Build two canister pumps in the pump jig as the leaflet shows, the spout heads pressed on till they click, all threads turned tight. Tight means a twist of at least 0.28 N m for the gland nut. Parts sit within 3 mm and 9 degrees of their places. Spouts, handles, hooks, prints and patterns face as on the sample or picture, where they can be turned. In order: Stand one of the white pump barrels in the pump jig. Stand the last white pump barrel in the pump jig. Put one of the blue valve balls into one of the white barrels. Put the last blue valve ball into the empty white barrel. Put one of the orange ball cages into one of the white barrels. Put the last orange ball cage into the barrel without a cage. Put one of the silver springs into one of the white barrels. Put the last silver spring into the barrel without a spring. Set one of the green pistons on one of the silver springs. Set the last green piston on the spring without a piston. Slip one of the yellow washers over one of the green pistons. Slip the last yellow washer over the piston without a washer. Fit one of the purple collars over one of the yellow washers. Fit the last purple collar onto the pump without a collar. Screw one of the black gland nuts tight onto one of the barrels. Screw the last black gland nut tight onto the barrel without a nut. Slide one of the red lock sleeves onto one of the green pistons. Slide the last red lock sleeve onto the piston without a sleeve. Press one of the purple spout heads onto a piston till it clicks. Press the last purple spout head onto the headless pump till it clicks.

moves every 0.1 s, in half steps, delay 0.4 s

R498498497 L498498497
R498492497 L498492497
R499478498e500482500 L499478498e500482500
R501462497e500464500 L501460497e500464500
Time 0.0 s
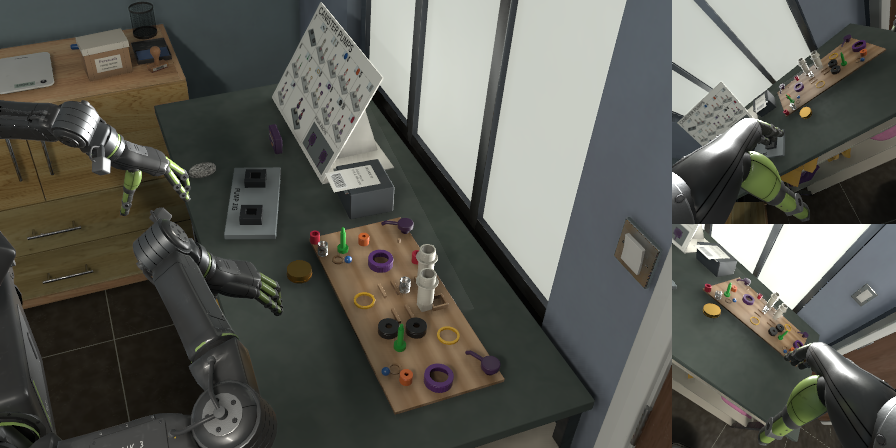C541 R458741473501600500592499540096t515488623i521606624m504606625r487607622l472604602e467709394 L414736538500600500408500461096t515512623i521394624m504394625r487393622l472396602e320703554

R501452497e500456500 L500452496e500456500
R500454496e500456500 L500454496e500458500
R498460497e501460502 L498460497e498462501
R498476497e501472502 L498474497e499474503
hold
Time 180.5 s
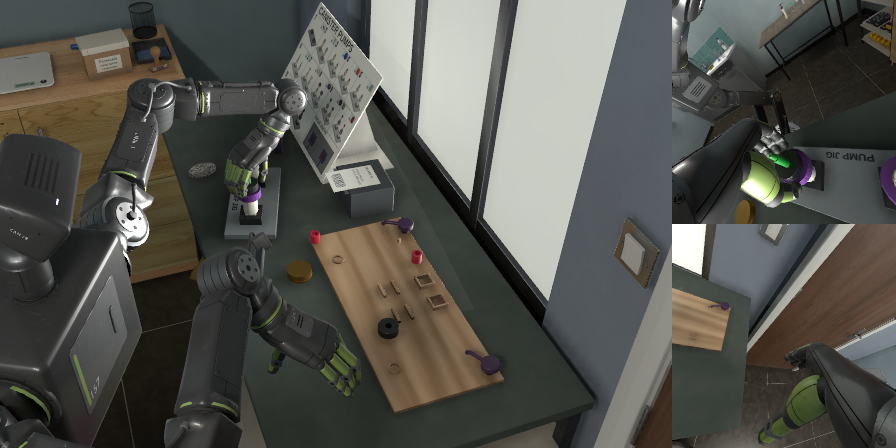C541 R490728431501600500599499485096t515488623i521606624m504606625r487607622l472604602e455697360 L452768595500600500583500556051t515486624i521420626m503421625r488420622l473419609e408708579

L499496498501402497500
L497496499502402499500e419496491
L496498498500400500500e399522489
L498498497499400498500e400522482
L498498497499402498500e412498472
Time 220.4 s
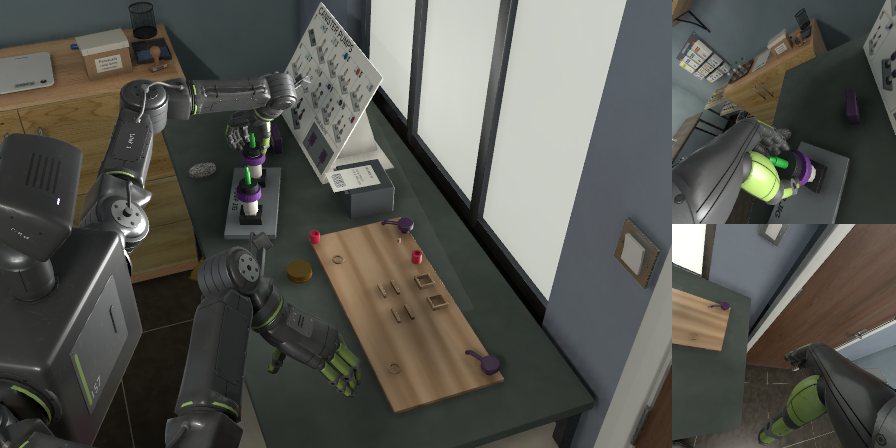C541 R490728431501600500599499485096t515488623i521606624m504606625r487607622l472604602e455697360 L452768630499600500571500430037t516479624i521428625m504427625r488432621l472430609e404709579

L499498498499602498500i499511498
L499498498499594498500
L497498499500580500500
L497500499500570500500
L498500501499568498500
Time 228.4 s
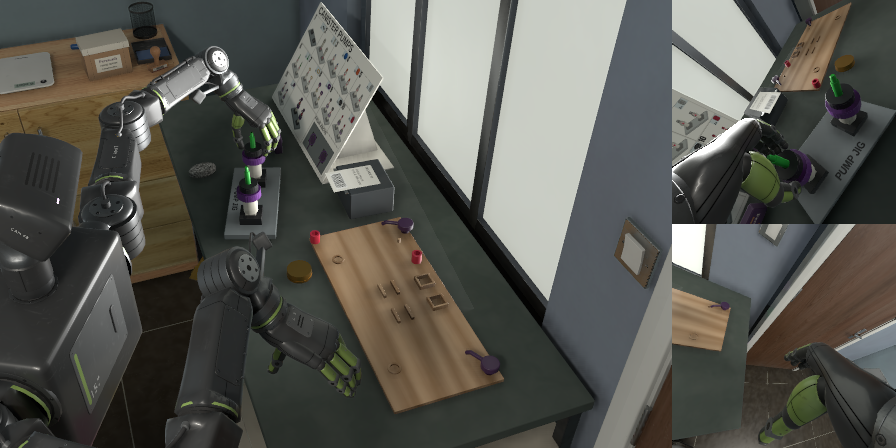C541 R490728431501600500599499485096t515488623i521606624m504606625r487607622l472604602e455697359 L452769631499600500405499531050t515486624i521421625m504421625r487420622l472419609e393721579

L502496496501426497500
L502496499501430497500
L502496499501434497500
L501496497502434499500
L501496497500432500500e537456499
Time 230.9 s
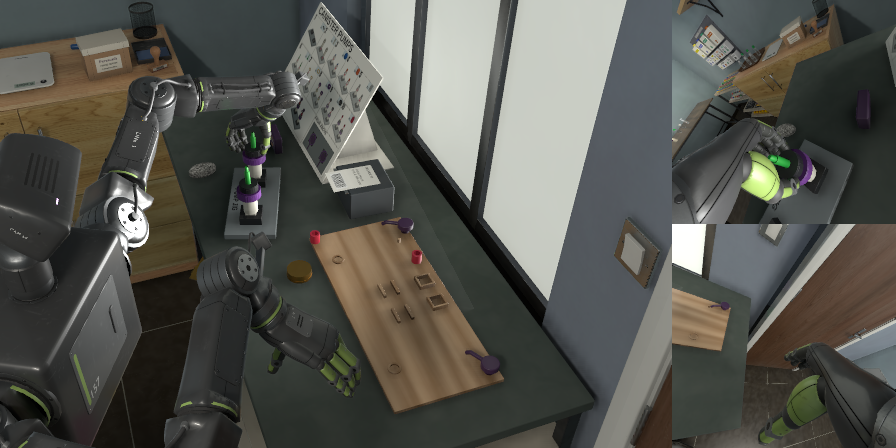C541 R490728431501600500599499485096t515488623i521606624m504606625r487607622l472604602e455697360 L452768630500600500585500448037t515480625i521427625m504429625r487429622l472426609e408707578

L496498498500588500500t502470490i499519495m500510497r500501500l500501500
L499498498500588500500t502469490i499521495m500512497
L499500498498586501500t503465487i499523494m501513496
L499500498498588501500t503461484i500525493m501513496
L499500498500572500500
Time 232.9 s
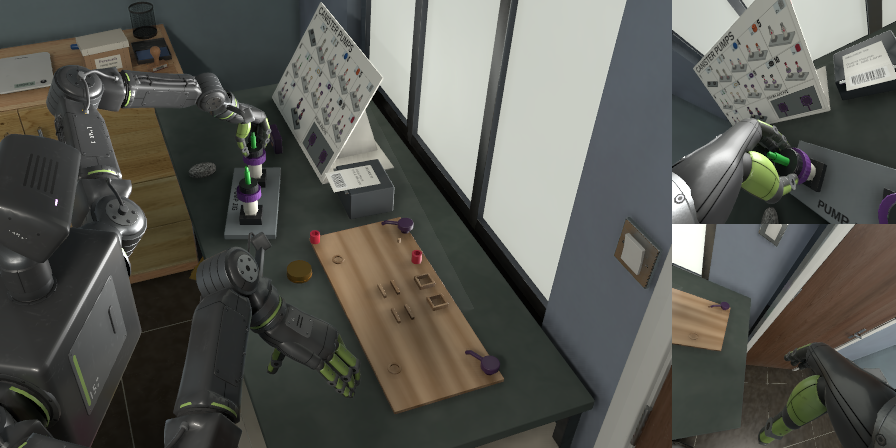C541 R490728431501600500599499485096t515488623i521606624m504606625r487607622l472604602e455697360 L452769630500600501430501428033t515476624i523426625m504429625r487433622l472432609e376696571

L501504494498530501500
L501504497497558502500
L502504496497550502500t503462484i497526492
L501504494498524501500
hold
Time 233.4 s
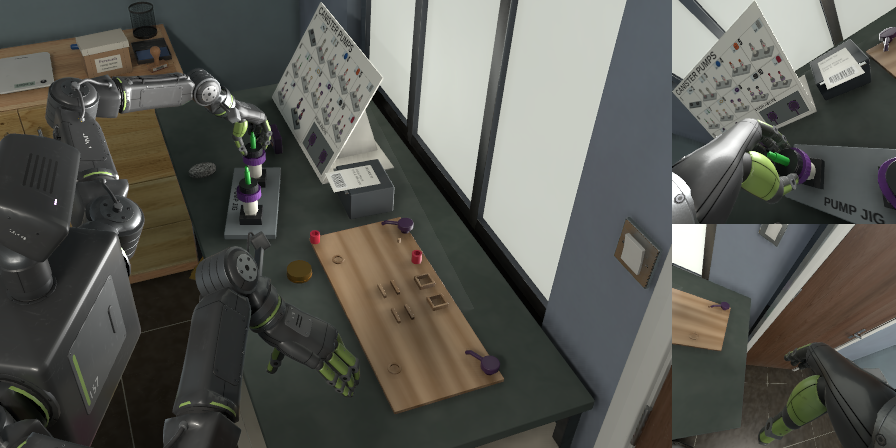C541 R490728431501600500599499485096t515488623i521606624m504606625r487607622l472604602e455697360 L452769630500600501419501442033t516476624i523426625m504429625r487433622l472432609e373703571

hold
Lt499462484
L501504494499504503500
L501504497498524504500
L501504497498540504500
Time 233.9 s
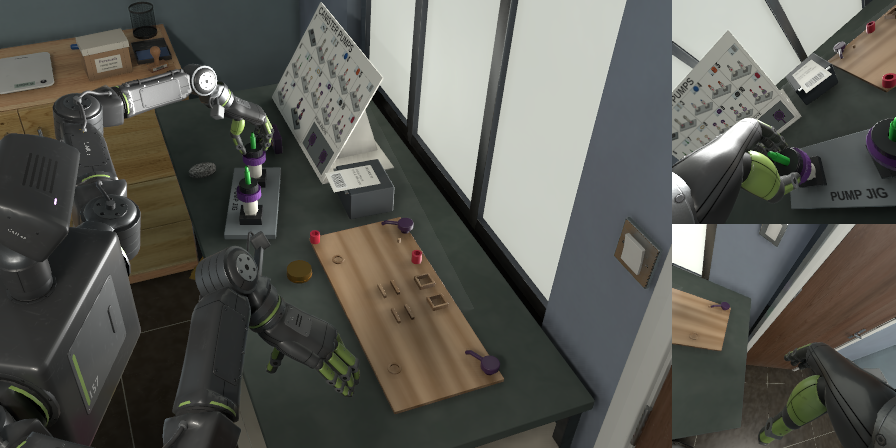C541 R490728431501600500599499485096t515488623i521606624m504606625r487607622l472604602e455697360 L452768630501600501405501470033t519476624i520426625m503430625r487433622l472432609e373713573

L501504497498532501500t497462484
L500504496
hold
Lt494462484i501526492
L501504494499504503500
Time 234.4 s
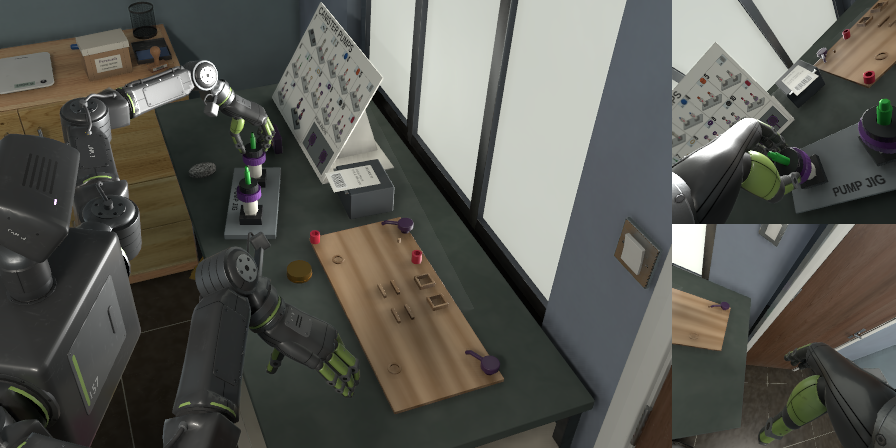C541 R490728431501600500599499485096t515488623i521606624m504606625r487607622l472604602e455697360 L452768631500600501401501487033t520476624i519426625m503430625r487433622l472432609e376716575

L500504496499518503500
L500504496498530501500
L500504496498522501500t493462484
hold
L500504493499506503500
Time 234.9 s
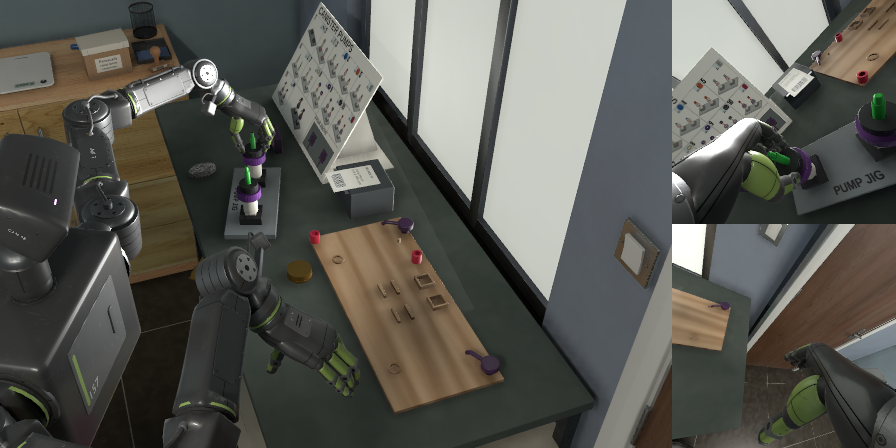C541 R490728431501600500599499485096t515488623i521606624m504606625r487607622l472604602e455697360 L452768631501600501400501491033t520476624i521426625m503430625r487433622l472432609e377717575

hold
Lt492462484
L499502494498502504500
L499500494498492504500t491462484
L499498494499484503500t497471490i500520495m502510497
L500498496498488501500t497490498i500507499m501504499
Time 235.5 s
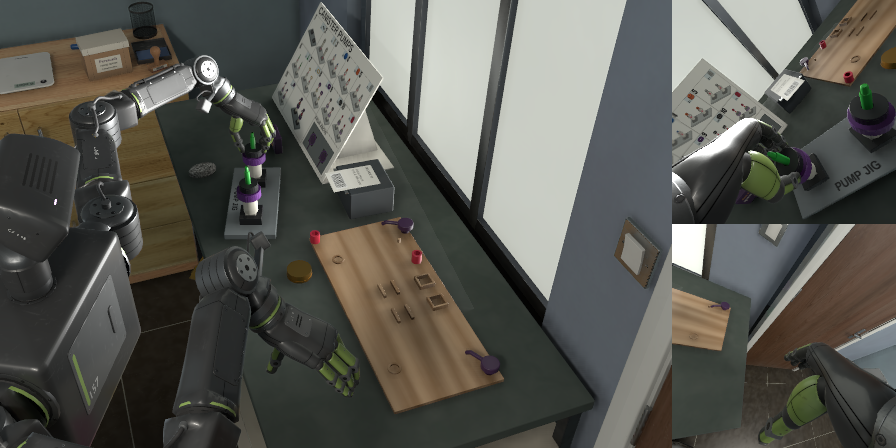C541 R490728431501600500599499485096t515488623i521606624m504606625r487607622l472604602e455697360 L452769631501600501400501502032t520476624i521426625m503430625r487433622l472432609e380719576

Lt502501500i500499500m500499500r500499500l500499500
Lt501503500i499497500m499497500r500496500l500496500
Lt501504500i500495500m500495500r500494500l500494500
Lt498510500i500491500m501491500r500488500l500489500
Lt497508500i500494500l500490500
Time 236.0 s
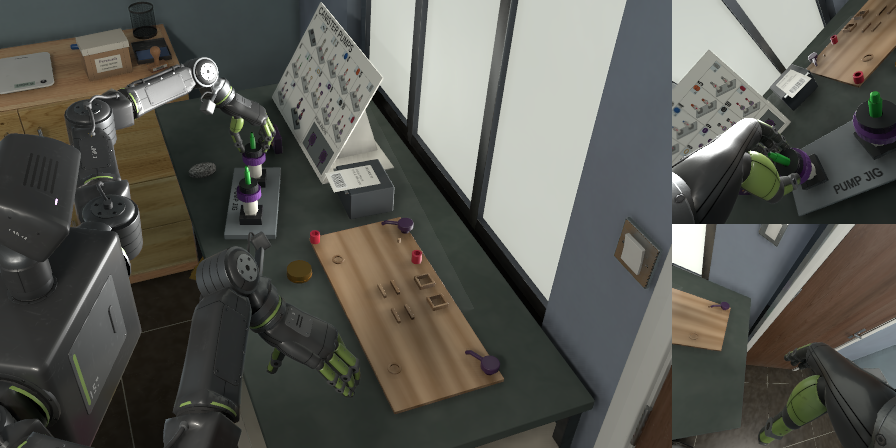C541 R490728431501600500599499485096t515488623i521606624m504606625r487607622l472604602e455697360 L452768631500600500400500493034t518477624i521426625m503430625r487433622l472432609e378717575

Lt496504500i500501500m501496500
L498492497
L498470497m500501500
L501444497
L506422494
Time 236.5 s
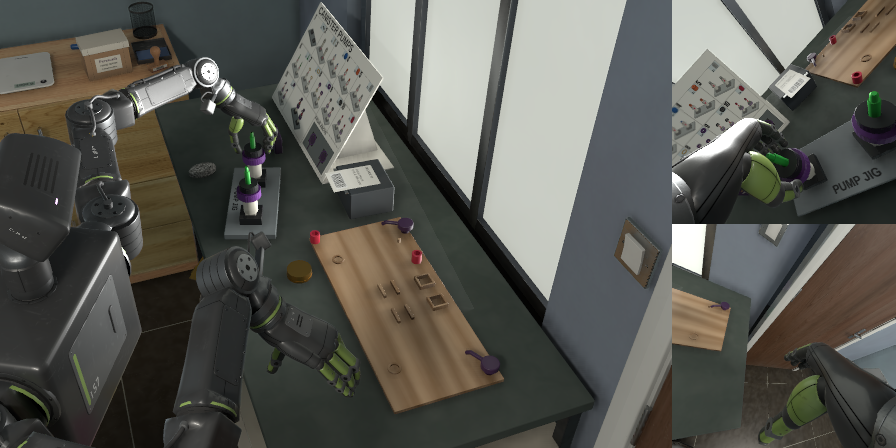C541 R490728431501600500599499485096t515488623i521606624m504606625r487607622l472604602e455697360 L452769630500600500400500493053t518486624i521417625m503420625r487421622l472419609e378717575

L515412486
L541440463500504500500
L568478442500506500500t500495500i500505500m500505500r500505500l500504500
L583502433500506500500
L584510434502504499500t500495500i500505500m500505500r500505500l500504500
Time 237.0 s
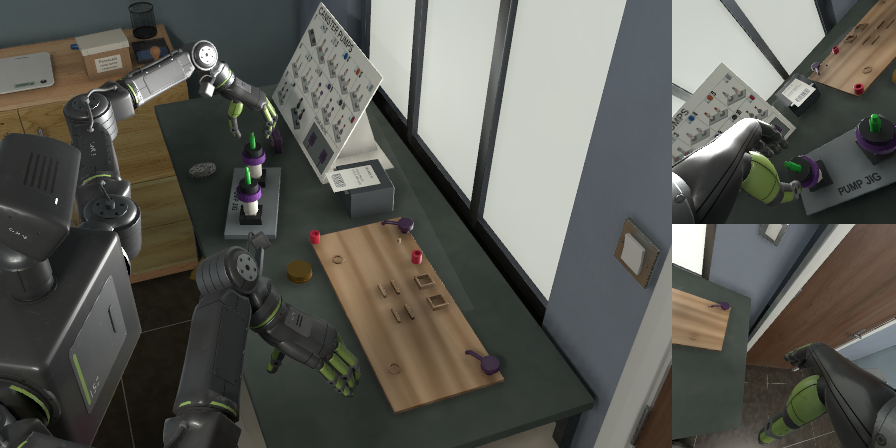C541 R490728431501600500599499485096t515488623i521606624m504606625r487607622l472604602e455697360 L452755630500600500400500493050t515486624i521421625m504421625r487420622l472418609e378714575

L583516433502506499500t499496500i500505500m500504500r500505500l500504500
L580518435500506500500t499496500m500504500l500504500
L580520435500506500500t499500500i500501500m500499500l500504500
L580522435t501493499i500504499m500502500
L580524435499504498500t500498500i500501500m500501500
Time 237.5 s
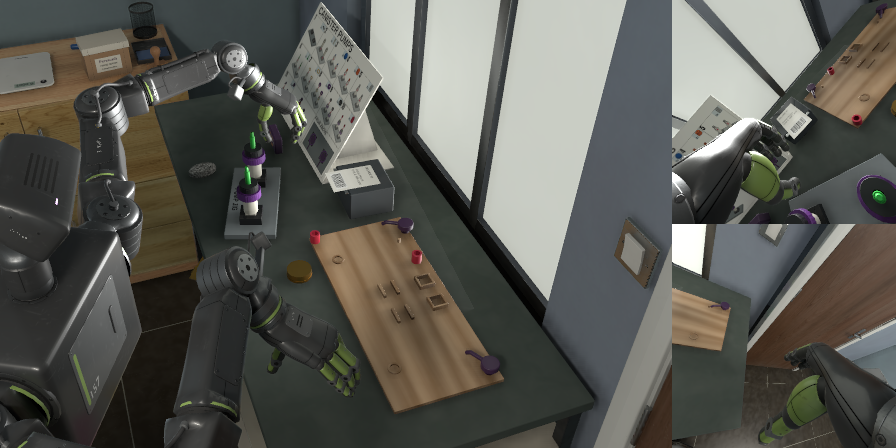C541 R490728431501600500599499485096t515488623i521606624m504606625r487607622l472604602e455697360 L472752615500600501400500498040t516481624i521426625m504426625r487425622l472423609e384711577

L578524436501506497500t501493499i500504500
L578524436501506497500t500501500i500499500
L575526435500506500500
L574526438500506500500
L576528437
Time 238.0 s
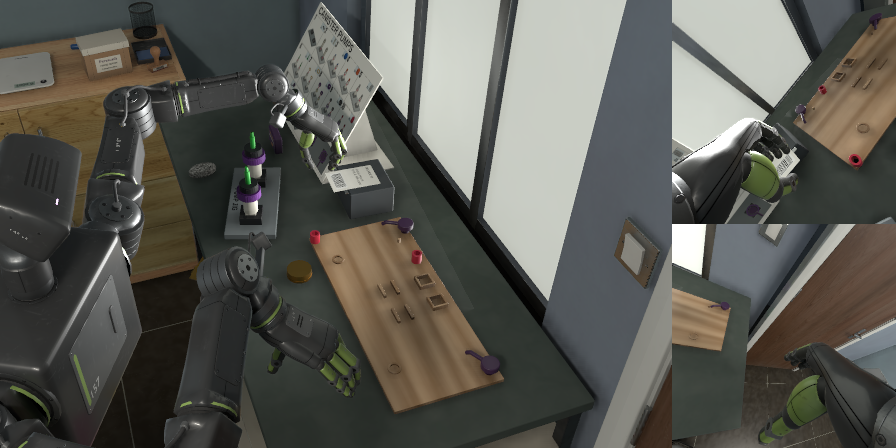C541 R490728431501600500599499485096t515488623i521606624m504606625r487607622l472604602e455697360 L495759598500600500400500503031t515476624i521431625m504429625r487429622l472427609e397712579

L575530435501504497500
L573530436501506497500
L574532438502506499500
L574534438500506500500
L571536440499506498500
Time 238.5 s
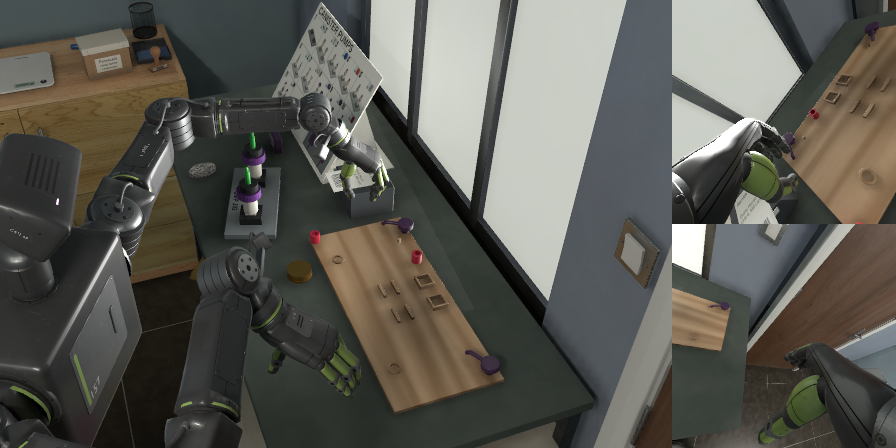C541 R490728431501600500599499485096t515488623i521606624m504606625r487607622l472604602e455697360 L517767580500600500400500508032t515476624i521430625m504429625r487429622l472427609e416718579

L565536446501504497500
L548534456502504499500
L532528471e536510475
L513514487
L501500494
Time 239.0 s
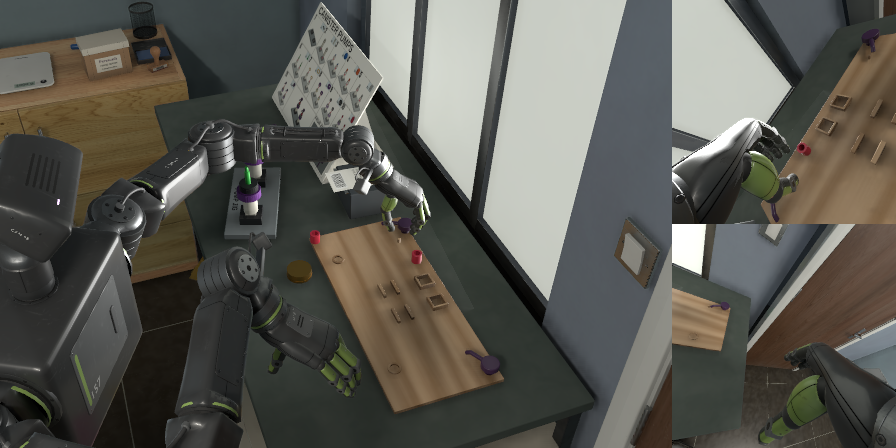C541 R490728431501600500599499485096t515488623i521606624m504606625r487607622l472604602e455697360 L539778564500600499401500514032t515476624i521430625m504429625r487429622l472427609e437727572

hold
hold
hold
hold
hold
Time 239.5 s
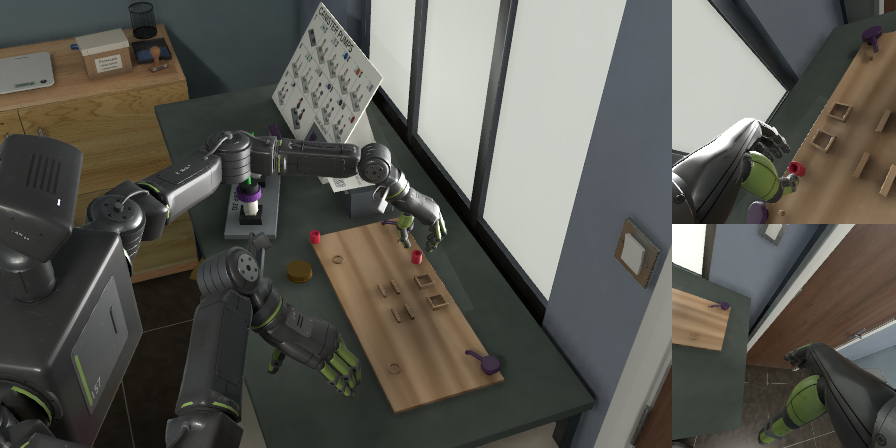C541 R490728431501600500599499485096t515488623i521606624m504606625r487607622l472604602e455697360 L545783559500600500401500515032t515476624i521430625m504429625r487429622l472427609e446730567

L497496499
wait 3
L498518501
L500536500
L499534498
L499518498t500497500i500504500m500504500r500505500l501505500
L497508499
L496502498t500497500m500504500r500505500l500505500
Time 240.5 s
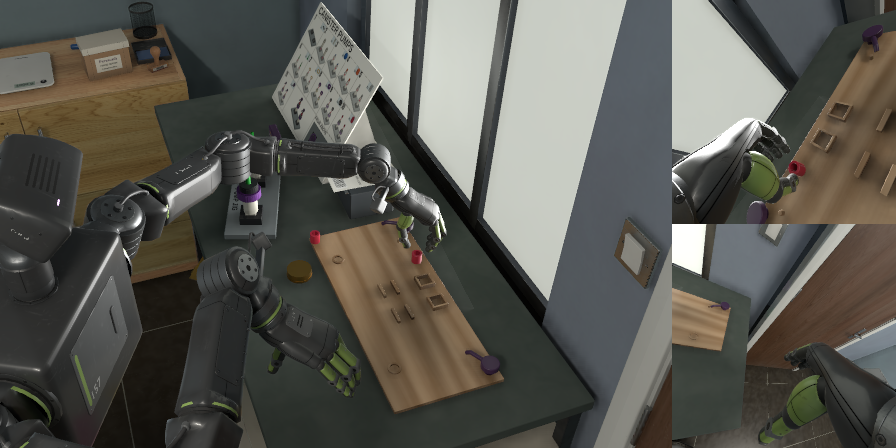C541 R490728431501600500599499485096t515488623i521606624m504606625r487607622l472604602e455697360 L545784560500600500401500515032t515476624i521430625m504429625r487429622l472427609e446731567

Lt500497500i500504500m500504500r500505500l500505500
Lm500504500r500505500l500505500
Lt500497500i500504500m500504500r500505500l500506500
Lt500497500i500504500m500504500r500505500l500506500
Lt500497500i500504500m500504500r500505500l500506500
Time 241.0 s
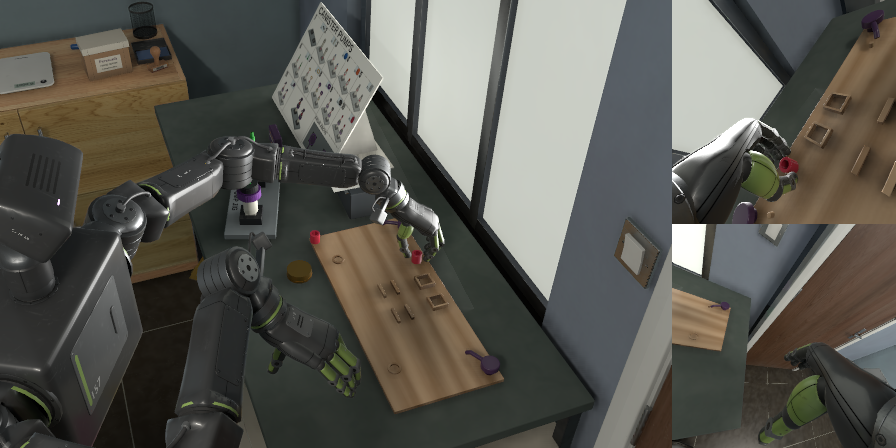C541 R490728431501600500599499485096t515488623i521606624m504606625r487607622l472604602e455697360 L545790560500600500401500515025t515474624i521434625m504433625r487434622l473432609e446733566

L496492500t500501500i500499500m500505500r500505500l500506500
L488478503502494499500t499500500i500501500m501500500r500503500
L474460507502488499500t500495499i500502500l500499500
L451448516501478497500t501490498i500505499m500500499
L429444525501468497500t501492498i500504499
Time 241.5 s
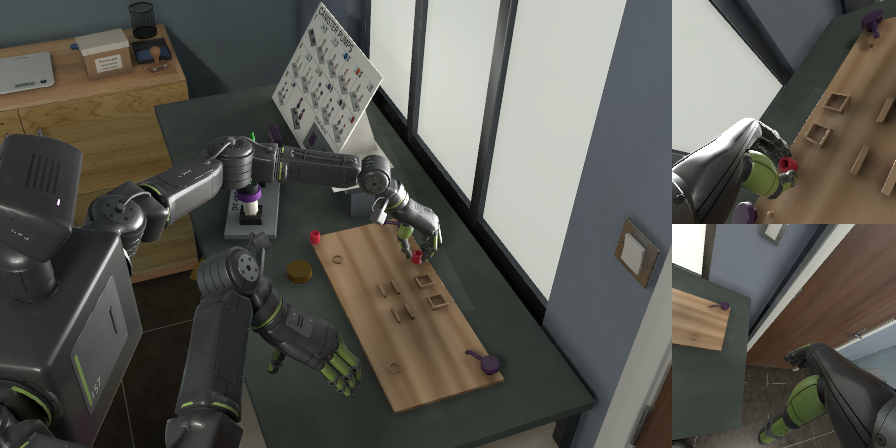C541 R490728431501600500599499485096t515488623i521606624m504606625r487607622l472604602e455697360 L545790560500600500401500515018t515471624i521438625m504439625r487441622l472441610e446733566

L416444531502462499500m500503498
L414448532502462499500t501492498i500505498m500503499
L416450531503462498500t501491498i500506498m500503499
L416452531503462498500t501490497m500503499
L414454532502462499500i499506498
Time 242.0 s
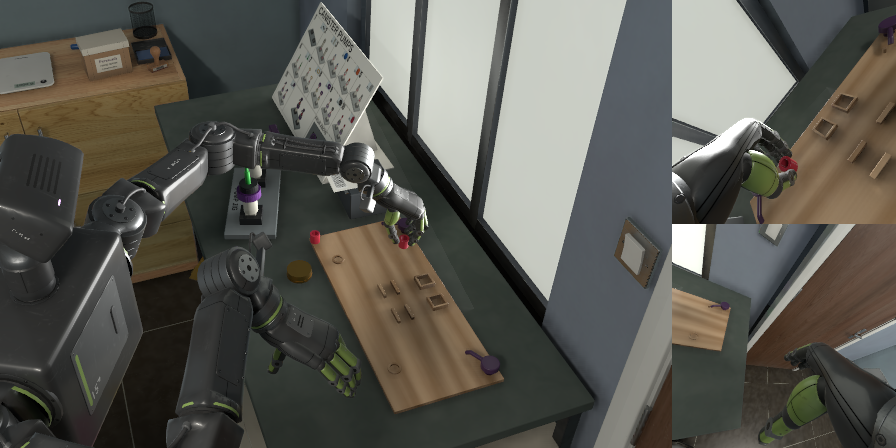C541 R490728431501600500599499485096t515488623i521606624m504606625r487607622l472604602e455697360 L535780564502600501400502499016t515470624i521439626m504439625r487444622l472442610e434727573

L412454533502462499500t501490497i499507498m500504499l500501500
L409454532503462501500
L409456532503464501500e430480501
L412458533503464501500e437484497
L412460533503462501500e438484494
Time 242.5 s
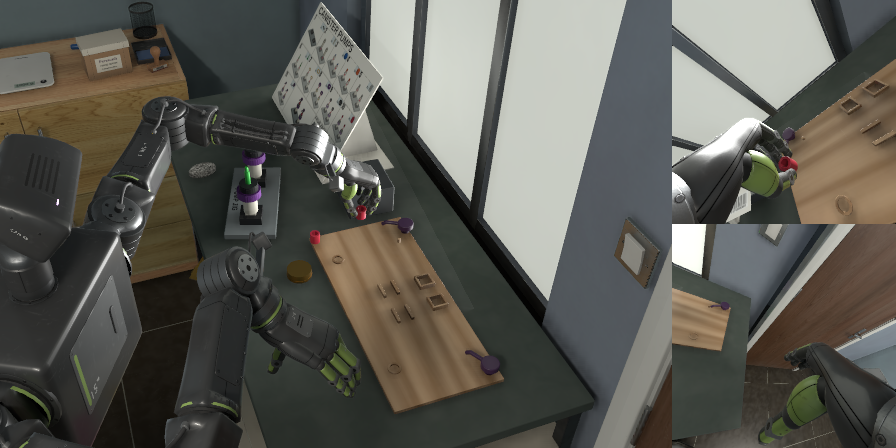C541 R490728431501600500599499485096t515488623i521606624m504606625r487607622l472604602e455697360 L512768573503600505407504463015t515469624i521439625m504439625r487444622l472442610e412717579

L410462534503462501500
L409462535503462501500
L409464535501462502500
L409466535501464502500
L408474533504464502500e438490479
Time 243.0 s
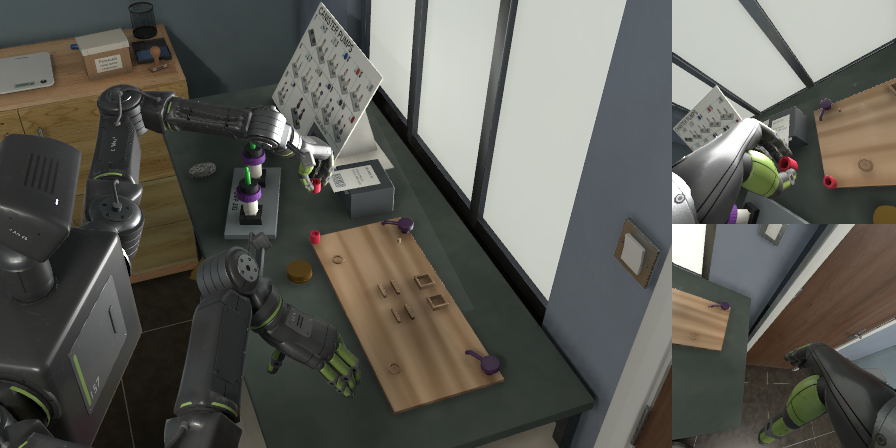C541 R490728431501600500599499485096t515488623i521606624m504606625r487607622l472604602e455697360 L487756582501600508426507433015t515469624i521439625m503439625r487444622l472443610e393711578

L414484532504466502500t501491498
L437504524501472502500t501490498
L462520514501482502500t501492498i500506498
L484516505501492502500t501493499i500505499
L496504500
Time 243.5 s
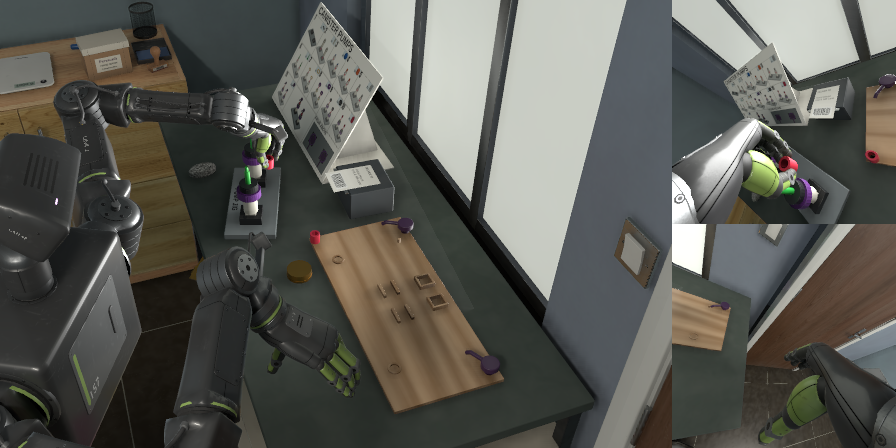C541 R490728431501600500599499485096t515488623i521606624m504606625r487607622l472604602e455697360 L462748591497599511454508412015t515469624i521439625m503439625r487444622l472443610e375706573

Lm501503499
Lt501492498
L500498496
L498500497501500497500
L497504495
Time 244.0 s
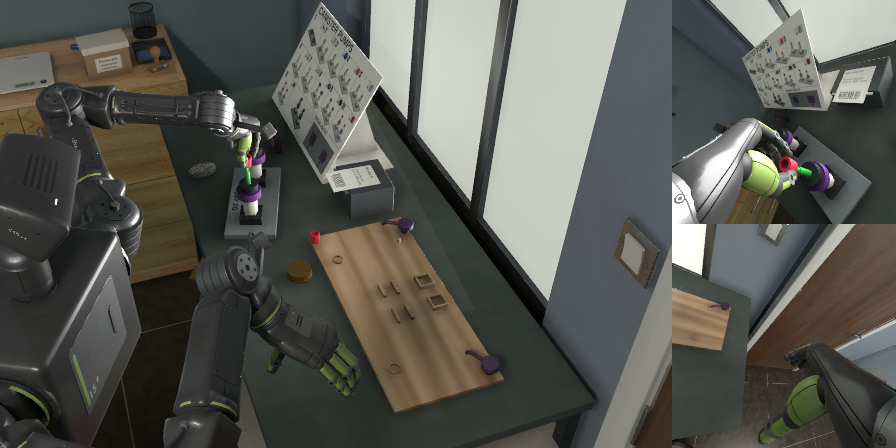C541 R490728431501600500599499485096t515488623i521606624m504606625r487607622l472604602e455697360 L452751595495599511467508406016t515470625i521439626m504440625r487444622l472443610e369705570

L499508494504500500500
L500510493508500502500
L502512492509500504500
L501514494507500503500t501491498i499505498
L499510498
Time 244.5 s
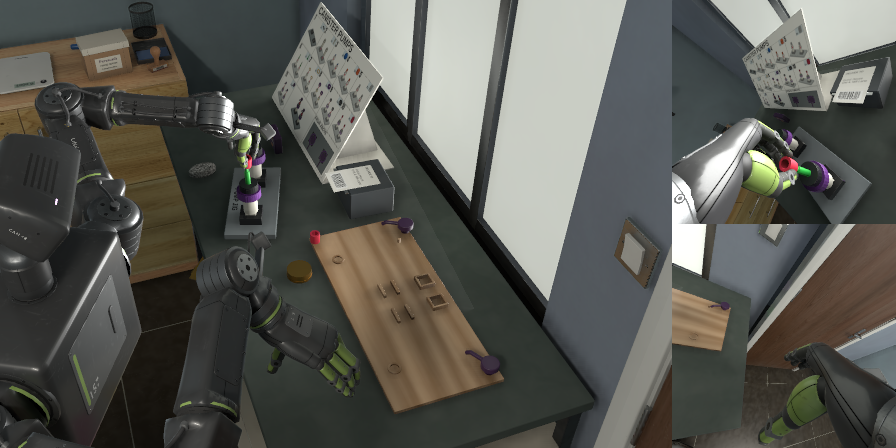C541 R490728431501600500599499485096t515488623i521606624m504606625r487607622l472604602e455697360 L452751595496599511467509406016t516470625i521439626m504440625r487444622l472443610e369705570

L498506501
L497504502t501491497
L497502502i500506498
L497502502496500498500
L497502502490500495500
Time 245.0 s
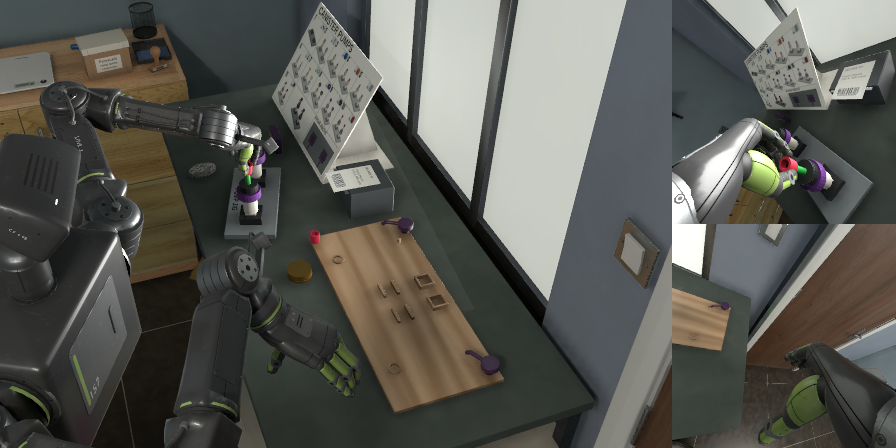C541 R490728431501600500599499485096t515488623i521606624m504606625r487607622l472604602e455697360 L453755594494598517467514407016t516470625i521439625m504440625r487444622l472443610e370704571

L497502502483500492500t501490497
L498502501483500492500
L497500499490500495500
hold
hold
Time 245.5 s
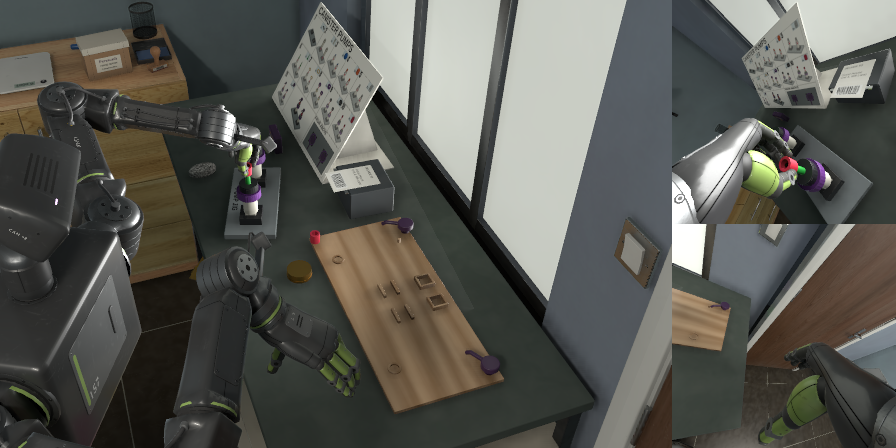C541 R490728431501600500599499485096t515488623i521606624m504606625r487607622l472604602e455697360 L452757595495599514467512406015t516470624i521439625m504440625r487444622l472443610e369705570

hold
hold
L497512499497500499500
L497524499493500497500
L498524501
L499516498t501493499i500504499
